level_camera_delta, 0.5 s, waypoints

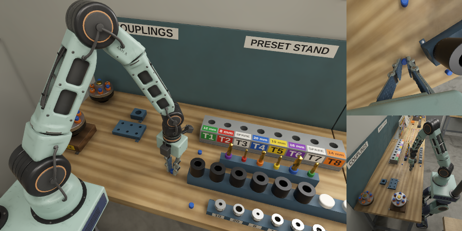R -8 773 572, 0 100 0, 82 0 -57, 17. Base. Camera 797, 0 66 75, 100 1 0

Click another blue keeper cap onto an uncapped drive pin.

R371447640500494500483 B500500500
